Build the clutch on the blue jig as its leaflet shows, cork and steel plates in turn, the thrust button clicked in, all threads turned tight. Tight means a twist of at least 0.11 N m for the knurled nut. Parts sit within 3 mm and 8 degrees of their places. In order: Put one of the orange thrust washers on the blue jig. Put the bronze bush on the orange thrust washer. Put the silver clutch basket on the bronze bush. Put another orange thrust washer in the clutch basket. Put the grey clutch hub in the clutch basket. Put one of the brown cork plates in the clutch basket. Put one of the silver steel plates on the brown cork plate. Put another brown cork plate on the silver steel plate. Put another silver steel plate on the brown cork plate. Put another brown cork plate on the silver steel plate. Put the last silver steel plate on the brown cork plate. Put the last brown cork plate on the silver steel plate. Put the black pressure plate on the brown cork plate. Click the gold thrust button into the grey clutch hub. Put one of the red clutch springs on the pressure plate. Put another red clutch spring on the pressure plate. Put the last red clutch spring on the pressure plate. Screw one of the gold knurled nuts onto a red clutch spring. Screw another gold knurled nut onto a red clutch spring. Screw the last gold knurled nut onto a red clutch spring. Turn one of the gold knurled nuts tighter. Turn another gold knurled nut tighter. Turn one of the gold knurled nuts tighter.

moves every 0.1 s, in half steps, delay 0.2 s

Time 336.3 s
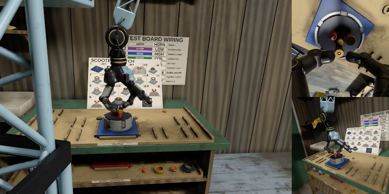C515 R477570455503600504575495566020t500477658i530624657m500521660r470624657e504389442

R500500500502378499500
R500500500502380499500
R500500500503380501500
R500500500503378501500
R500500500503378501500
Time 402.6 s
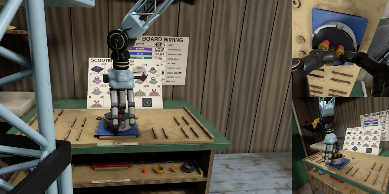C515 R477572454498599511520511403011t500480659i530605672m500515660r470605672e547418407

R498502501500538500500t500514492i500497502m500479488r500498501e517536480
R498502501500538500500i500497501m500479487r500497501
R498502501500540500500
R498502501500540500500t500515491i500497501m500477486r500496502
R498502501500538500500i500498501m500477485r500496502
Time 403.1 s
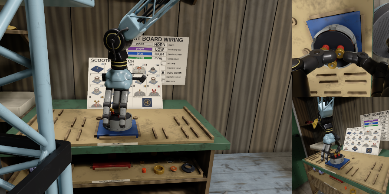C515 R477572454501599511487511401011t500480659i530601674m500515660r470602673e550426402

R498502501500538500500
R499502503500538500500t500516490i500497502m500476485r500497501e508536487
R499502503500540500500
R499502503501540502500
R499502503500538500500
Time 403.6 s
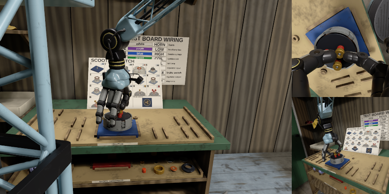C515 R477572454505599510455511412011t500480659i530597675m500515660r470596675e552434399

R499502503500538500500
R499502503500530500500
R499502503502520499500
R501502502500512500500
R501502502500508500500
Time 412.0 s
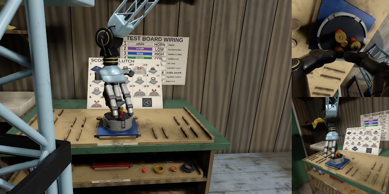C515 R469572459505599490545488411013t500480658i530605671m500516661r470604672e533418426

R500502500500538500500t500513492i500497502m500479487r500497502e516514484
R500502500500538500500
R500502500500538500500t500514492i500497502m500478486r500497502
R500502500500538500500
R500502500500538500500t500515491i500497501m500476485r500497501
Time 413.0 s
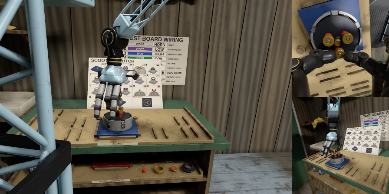C515 R469572459498599488480488403013t500480658i530596675m500516661r470596675e539422420

R500502500500536500500
R500502500500530500500
R500502500500522500500e509512489
R500502500500514500500
R500500500500496500500
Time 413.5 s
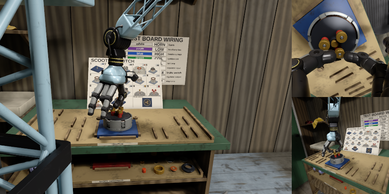C515 R469572459494599490450488414013t500480658i530595676m500516661r470595676e541424417

hold
hold
hold
hold
Rt500510495m500484491
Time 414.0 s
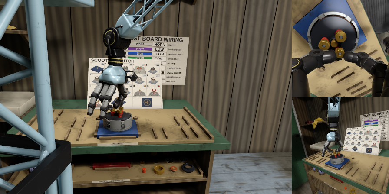C515 R469572459494599490449488415012t500480658i530595676m500516661r470595676e542424417

Rt500502499m500496498
Rt500499500m500501500
hold
R500500500t500498500m500501500
Rm500502500
Rt500495500m500504500
Rt500494500
hold
Rt500495501
hold
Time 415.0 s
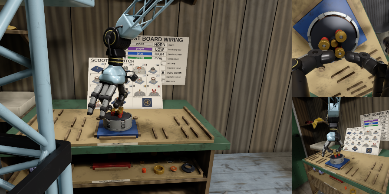C515 R469572459494599490449488415019t500477658i530595676m500520661r470595676e542424417

hold
R502498499500498500500
R502494499500490500500
R500492500501480502500t500499501
R500492500501468502500t500501501i500504498m500501500r500504498
R501492502500458500500t500504500i500515492r500515492
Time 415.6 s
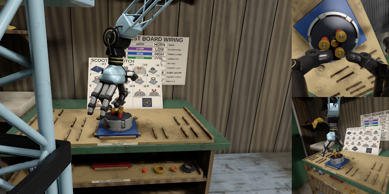C515 R469571459495599490452488413024t500473658i530595676m500521661r470595676e542423417

R506492504500452500500i500520488m500500499r500517491
R511494507500450500500i500519488r500520487
R518498509500448500500t500502499i500515489r500516489
R523500513500448500500r500512491
R526500517500448500500i500507495
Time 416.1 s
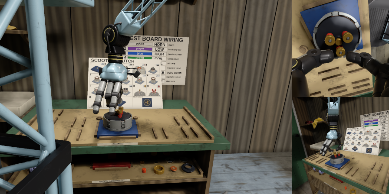C515 R470569460498599489486489402021t500476658i530613666m500521660r470612667e539419419

R526500515500448500500r500502498e497494503
R520504510499448498500e494498508
R513508506499450498500r500501499
R506508504500458500500r500503497
R501508502500470500500
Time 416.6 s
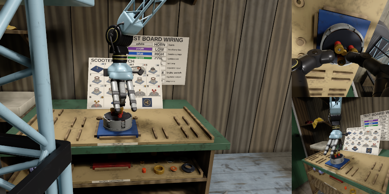C515 R477570463503599489532488406020t500477658i530625657m500521660r470623659e537417421

R501508497502482499500
R499508498502490499500
R498504501500496500500
hold
hold
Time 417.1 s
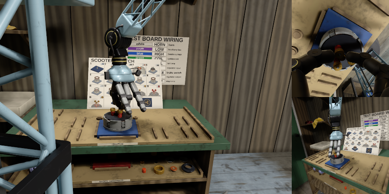C515 R477572464506599490554489417020t500477658i530624657m500521660r470622659e536417423

hold
Rt500502500m500498500r500502498
Rt500505500m500495500
hold
Rt500504500m500495500r500503497
Rt500500501m500499500
Rt500502498i500498501m500493497r500502498
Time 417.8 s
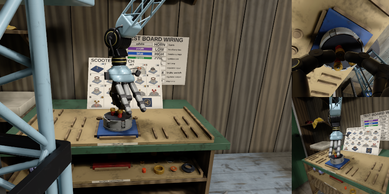C515 R477572464506599490555488417013t500480658i530624657m500517660r470621660e535417424

Rt500508495i500495504m500485491r500499500
Rt500513492i500493506m500477486r500496503
R500500500500502500500t500513492i500492506r500494505
R502500499500506500500t500515491i500492506m500476485r500495504
R502500499500514500500i500492506r500496503
R502500499500524500500i500492505
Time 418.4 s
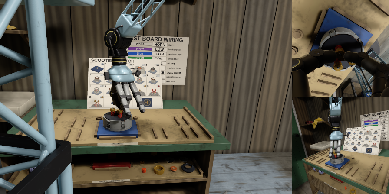C515 R477572464506599490554488417012t500481658i530618663m500517660r470613666e536417424

R500500500500530500500i500492505r500497502
R500500500500534500500i500492505e513510487
R500500500500538500500i500492505
R500500500500540500500i500492505r500499500
R500502500499536498500
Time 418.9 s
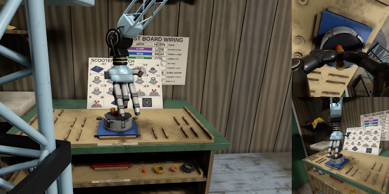C515 R477572464504599489536489407012t500481658i530606671m500516660r470608670e537419422

R500500500500490500500r500498501
Ri500499500r500494503
hold
hold
Rt500514491i500498501r500495503
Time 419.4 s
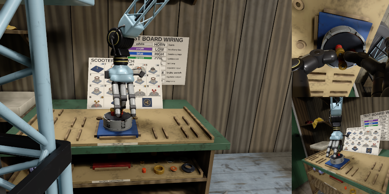C515 R477572464502599489528489405012t500481658i530598675m500517661r470606671e538419421

Rt500510495i500498501m500483491r500497501
Rt500502499i500499500m500496498r500501500
Rt500499500i500501499m500501500r500503498
hold
Rt500498500m500502500
Rm500502500
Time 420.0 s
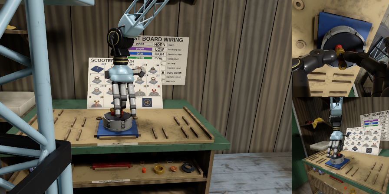C515 R477572464502599489527489404013t500481658i530596676m500517661r470601674e538419421

Rt500496500m500504500
Rt500497500i500511494r500509495
Rt500498500i500519489r500515491
Ri500520488m500500499r500516489
R500498500i500516489r500512490
Ri500509492r500505495
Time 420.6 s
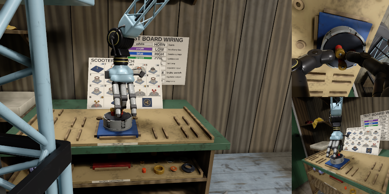C515 R477572464502599489527489405020t500477658i530607670m500521661r470610669e538419421

R500496500i500505495r500504497
R500494500502498499500i500504497
R500492500504494501500i500503497
R499492498507492502500i500505496r500505496
R499492496509490501500r500505495
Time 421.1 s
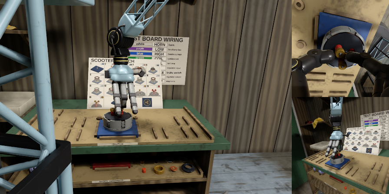C515 R477571464503599489528489405020t500477658i530620661m500520660r470618663e538418421

R501494491509488503500
R501496485509486503500r500505496e518496473
R503498476510486505500r500503497
R501500470510486505500r500505496
R502500468510486505500r500502498
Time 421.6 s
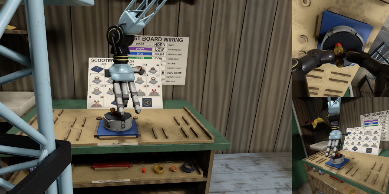C515 R477570463501600497537496407020t500477658i530625657m500520660r470621661e540416417

R500502468508486506500
R501504477508486506500
R501508485508486506500
R501508491508488504500
R501508496505492503500
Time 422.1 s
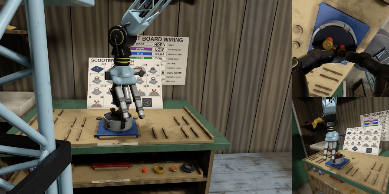C515 R477570455497600505549506413020t500477658i530625657m500520660r470625657e545415409

R500508500505494503500
R500508500
R500506500
hold
hold
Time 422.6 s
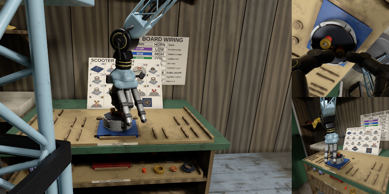C515 R478572455494599510555511417020t500477658i530625657m500520660r470625657e547417405

hold
R499498498t500503500m500497500
R497498499t500505500m500495500
Rt500505500m500495500
Rt500504500m500495500
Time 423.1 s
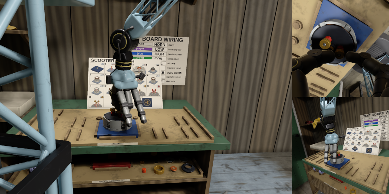C515 R477572454494599510554511417018t500478658i530625657m500519660r470625657e548418405

R500500500500506500500t500499500m500498500
R500502500500514500500t500504497i500497502m500492496r500497503
R500502500500522500500t500510494i500494505m500484490r500493506
R500500500500528500500t500514491i500493506m500478485e515528480
R497500499500534500500i500492506r500492506
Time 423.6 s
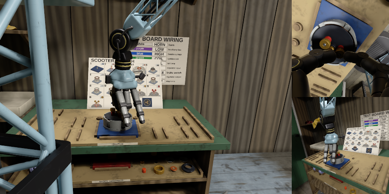C515 R477572454494599510549511414013t500480658i530623658m500516660r470624658e548419405

R497500499500538500500t500516491i500492506m500476485r500492506
R498500501500538500500i500492506r500492506
R498502501500538500500i500492505r500492505
R498502501500540500500i500492505r500492505
R497502499500540500500i500492505r500492505e514538479
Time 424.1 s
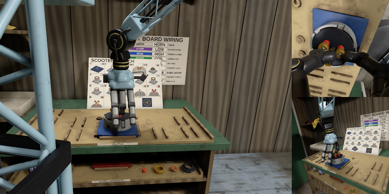C515 R477572454498599511521511403012t500480659i530612667m500516661r470612667e551426400

R498502501500540500500i500492505r500492505
R498502501501538502500i500492504r500492504
R498502501501538502500
R498502501500540500500
R498502501500540500500i500496501r500496501
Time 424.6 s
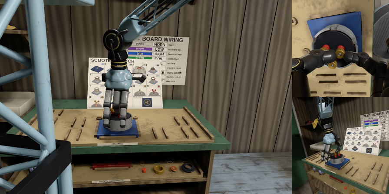C515 R477572454501599511488512401012t500480659i530599674m500516661r470599674e554434396

R498502501500540500500e504536488
R498502501500540500500
R498502501500540500500
R500502500500540500500
R501504502501540502500
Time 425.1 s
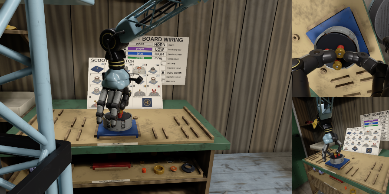C515 R476572454505599510456512411013t500480659i530594676m500516660r470594676e555442393

R501504502500540500500e504538486
R499504503500538500500
R499504503500532500500
R499504503500526500500
R500502500500516500500
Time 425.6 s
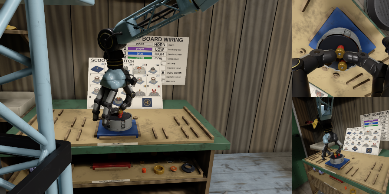C515 R476572455508599508429511430012t500481659i530594676m500516660r470594676e556450390

R500502500500510500500
hold
hold
Rt500512493m500482490
Rt500504498m500493497
